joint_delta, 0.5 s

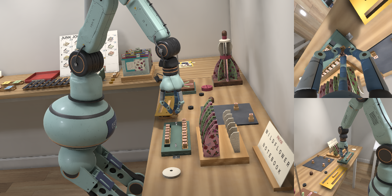R joints 24 16 119 8 35 -47, 358 -163 82, 1 1 -100, 96 29 1, 11, tips 0 -14 147, 11 6 146, -12 8 146. Torso joints 228. Base. Camera 525 -1549 604, -18 93 -31, 98 16 -11

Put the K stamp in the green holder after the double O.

R542510533509463279489t500507497i499500499m507491495 B500500500
